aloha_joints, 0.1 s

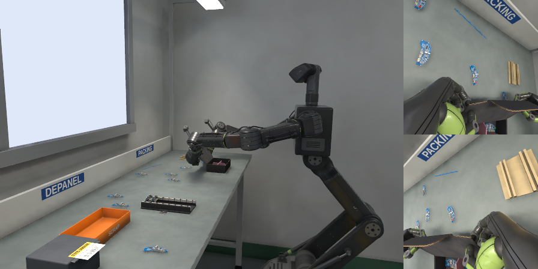R joints 53 23 -33 71 79 -76 70, 592 -61 81, -25 92 -30, 73 -3 -69, 0, tips 18 37 105, 19 50 107, 6 44 71, -10 40 63, -21 39 57. L joints 78 39 -85 64 127 -57 52, 596 115 83, -31 -90 -30, -73 2 68, 0, tips 18 -36 106, 19 -50 107, 6 -43 72, -10 -40 64, -21 -39 58. Torso joints 382. Base. Camera 170 1749 444, 24 -96 -14, -97 -25 1
[1.364, 0.679, -1.475, 1.113, 2.212, -0.990, 0.914, 0.00, 0.018, -0.036, 0.106, 0.019, -0.050, 0.107, 0.006, -0.043, 0.072, -0.010, -0.040, 0.064, -0.021, -0.039, 0.058, 0.917, 0.404, -0.577, 1.237, 1.378, -1.321, 1.223, 0.00, 0.018, 0.037, 0.105, 0.019, 0.050, 0.107, 0.006, 0.044, 0.071, -0.010, 0.040, 0.063, -0.021, 0.039, 0.057, 0.382, 0.000, 0.000, 0.000]

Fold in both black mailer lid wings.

[1.371, 0.688, -1.484, 1.133, 2.200, -0.975, 0.940, 0.01, 0.019, -0.042, 0.104, 0.020, -0.044, 0.104, 0.006, -0.043, 0.069, -0.010, -0.040, 0.061, -0.020, -0.040, 0.056, 0.916, 0.409, -0.581, 1.253, 1.365, -1.317, 1.245, 0.00, 0.018, 0.042, 0.103, 0.020, 0.046, 0.104, 0.006, 0.044, 0.068, -0.010, 0.040, 0.061, -0.020, 0.040, 0.054, 0.382, 0.000, 0.000, 0.000]
